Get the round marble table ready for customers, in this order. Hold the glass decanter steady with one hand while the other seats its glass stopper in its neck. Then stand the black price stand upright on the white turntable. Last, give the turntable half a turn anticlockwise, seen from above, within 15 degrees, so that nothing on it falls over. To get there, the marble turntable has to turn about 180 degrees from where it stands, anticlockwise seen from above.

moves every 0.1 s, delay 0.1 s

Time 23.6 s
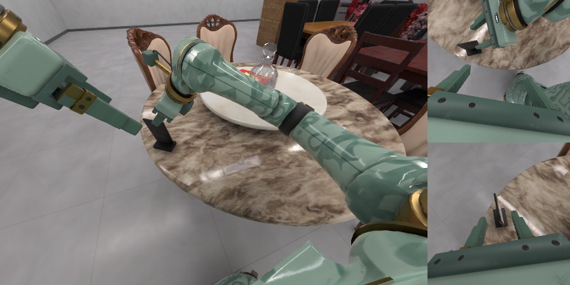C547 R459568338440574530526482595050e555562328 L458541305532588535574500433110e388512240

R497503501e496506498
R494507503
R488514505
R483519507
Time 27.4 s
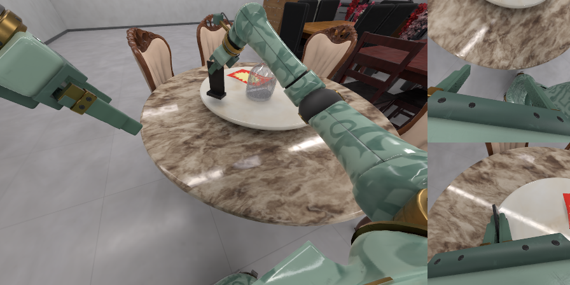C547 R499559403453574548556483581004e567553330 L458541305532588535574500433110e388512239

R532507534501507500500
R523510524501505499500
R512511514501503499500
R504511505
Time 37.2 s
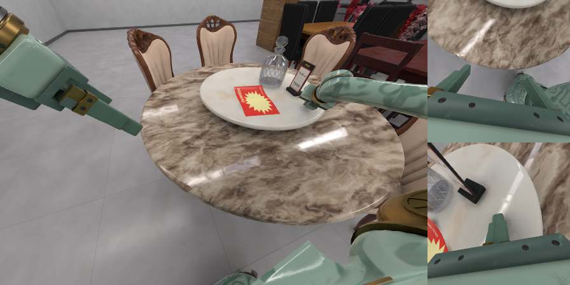C547 R605589395524568569584521449000e625538292 L458542305532588536574500433110e388513240

R532508551499508501500
R524508549499506501500e465534537
R519508544499504501500
R514508537 L501500501
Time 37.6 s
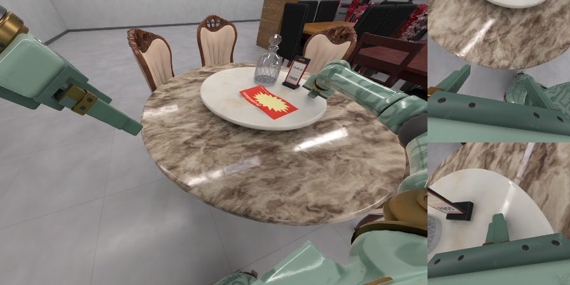C547 R618589416531568567578523441000e614553305 L458541305532588536574500433110e388512240

R510508529499502500500
R507509518
R506509509
R505509502
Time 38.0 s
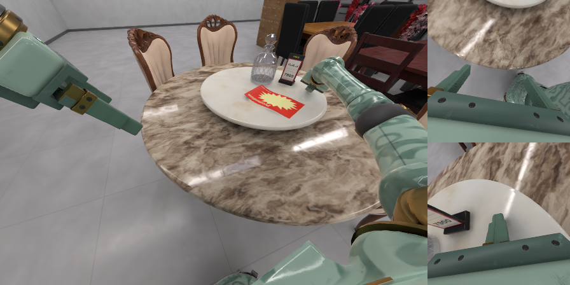C547 R621589427532566568577524441000e599556317 L458541305532588536574500433110e388512240

R505509500
R504509500
hold
hold
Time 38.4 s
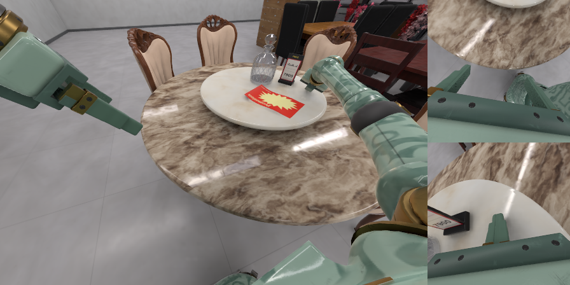C547 R621589428532567567577523441000e597556319 L458541305532588536574500433110e388512240

R505505499
R505500498
R505491496
R504478493
R502465487
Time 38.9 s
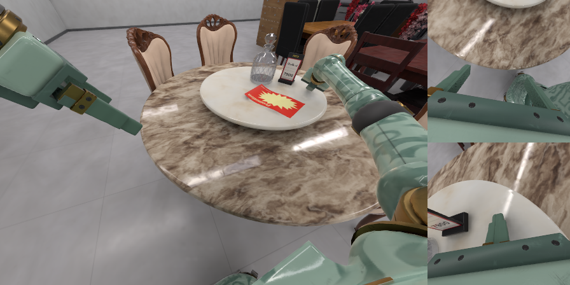C547 R622588426532568566577522440000e598555318 L458541305532588535574500433110e388512239

R503458481500500500540
R504460478500500500540 L500500499
R504465477500500500540
R503474481499500500540
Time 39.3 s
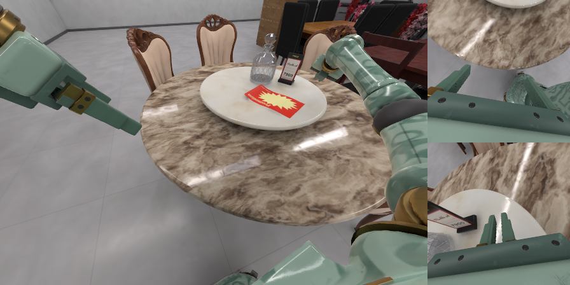C547 R623572420532568566577522440027e606551313 L458541305532588535574500433110e388512239

R502483488499500501540
R501492494500500501540
R501497498500500500530
hold
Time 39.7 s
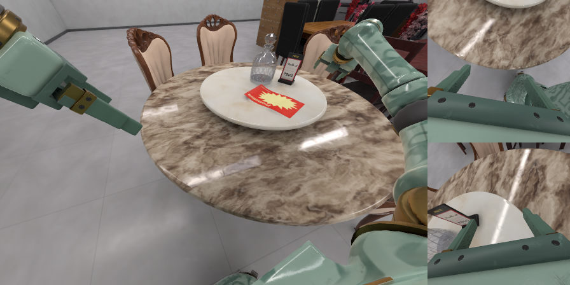C547 R624564415532568566576523440107e610548309 L458541305532588535574500433110e388512240

hold
R500500499
hold
hold
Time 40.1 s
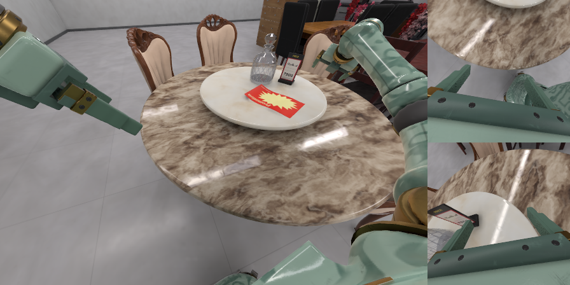C547 R624564415532568566577522440110e610548309 L458541305532588535574500433110e388512240

hold
hold
hold
hold
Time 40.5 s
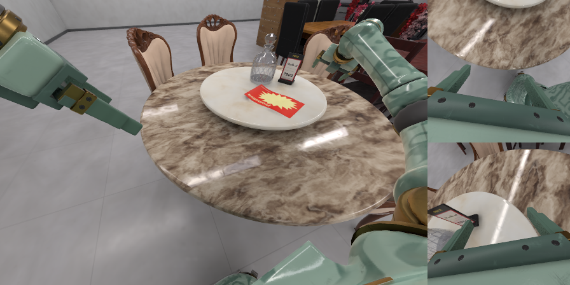C547 R624564414532568566577522440110e610548309 L458541305532588535574500433110e388512240

hold
hold
hold
hold
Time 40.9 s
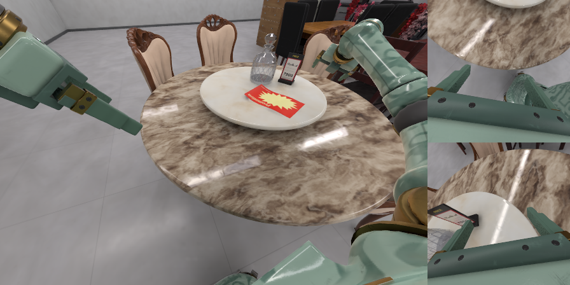C547 R624564415532568566577522440110e610548309 L458541305532588535574500433110e388512240

done
